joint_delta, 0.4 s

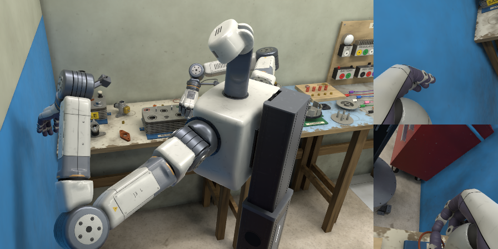R joints 100 75 -113 114 127 -66 -93, 391 -266 81, 10 9 -99, -44 90 4, 0, tips 17 39 106, 19 51 108, 7 44 66, -10 41 58, -22 41 53. L joints 24 81 27 127 92 -106 32, 365 389 340, 0 0 -100, -100 4 0, 96, tips 15 12 123, 21 -106 124, 4 -106 125, -13 -107 122, -28 -104 102. Torso joints 654. Base. Camera -361 863 879, 48 -71 -52, -82 -58 3

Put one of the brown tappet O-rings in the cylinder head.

R507390502375530462568500t501503498i500496498m500500500r500500500l500500500 L502501501501502499502500 B500500500
